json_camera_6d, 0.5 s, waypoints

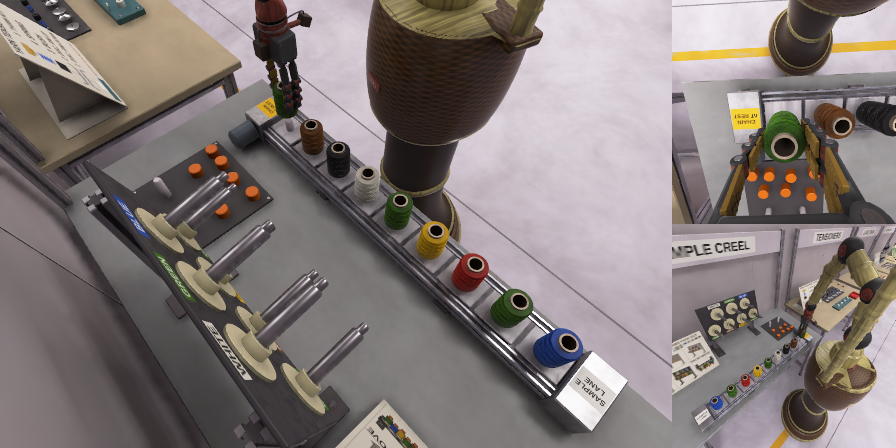R -128 -317 956, 1 51 86, 66 64 -39, 55. Base. Camera 820, -2 -50 -86
{"arm": {"position": [-0.128, -0.317, 0.956], "rotation": [0.753, -0.571, 0.328, 0.658, 0.642, -0.393], "gripper": 0.055}, "base": [0.000, 0.000, 0.000]}

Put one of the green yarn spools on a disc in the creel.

{"arm": {"position": [-0.124, -0.258, 0.821], "rotation": [0.569, -0.243, 0.786, 0.673, 0.686, -0.276], "gripper": 0.041}, "base": [0.000, 0.000, 0.000]}
